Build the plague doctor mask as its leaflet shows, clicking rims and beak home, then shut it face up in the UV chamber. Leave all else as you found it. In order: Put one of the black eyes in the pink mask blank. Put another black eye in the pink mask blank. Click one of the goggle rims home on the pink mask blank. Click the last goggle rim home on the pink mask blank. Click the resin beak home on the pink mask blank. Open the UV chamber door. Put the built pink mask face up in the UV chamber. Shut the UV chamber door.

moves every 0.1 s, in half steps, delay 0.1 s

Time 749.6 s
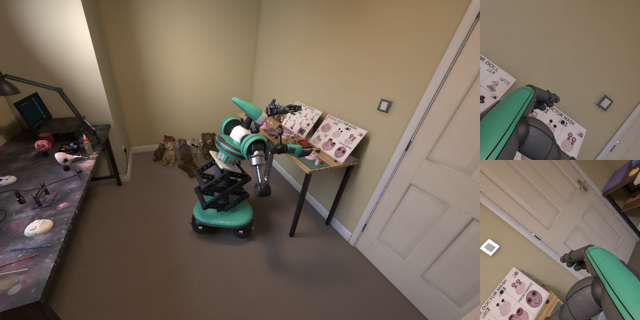C530 R607631532564509577577501436096t515488623i521606624m504606625r487607622l472604602e553713515 L623611645581506442444532424096t515512623i521394624m504394625r487393622l472396602e547678708

hold
R497496499 L497494499
R497486499e500490500 L496484497e504508478
R496476497e497478504 L495472498e501508462
R495466498501500497500e493468508 L494462496501500497500e493498459
R495458498e490462507 L495456498e487486462
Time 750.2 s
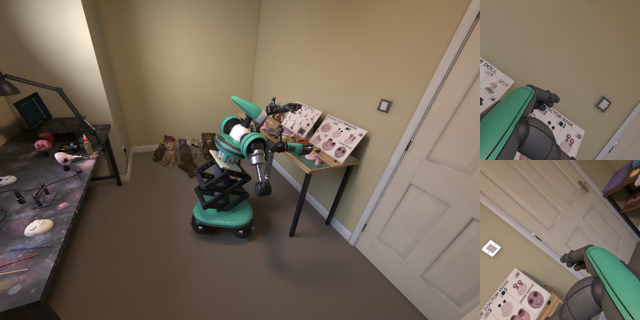C530 R607626531564508577577500436096t515488623i521606624m504606625r487607622l472604602e552708515 L622606645581506442444532424096t515512623i521394624m504394625r487393622l472396602e547678702

R497450499e492452502 L497450499e488476459
R499442498e494444496 L500442500e490468458
R499450498e494448501 L500450500e485466465
R496454497500500500500e495454507 L498456501e480466474
R490446494501500497500e498452505 L500458500e481464476
